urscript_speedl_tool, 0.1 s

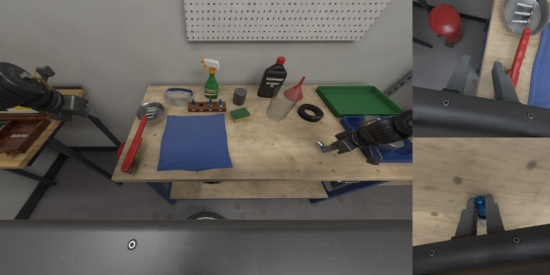R 552 545 323, -12 96 24, -89 0 -45, 13. L -420 357 357, 0 88 48, 100 0 -1, 34. Base. Head 0 54. Camera 1460, 0 81 58, 100 0 0

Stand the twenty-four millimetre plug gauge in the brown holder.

speedl(in_tool([-0.113, 0.080, -0.083, 0.14, 0.00, -0.22]), a=5) # right
rq_move(255) # right
speedl(in_tool([0.000, 0.000, 0.000, 0.00, 0.00, 0.00]), a=5) # left
rq_move(176) # left
set_base([0.000, 0.000, 0.00])
set_head([0.00, 0.00])
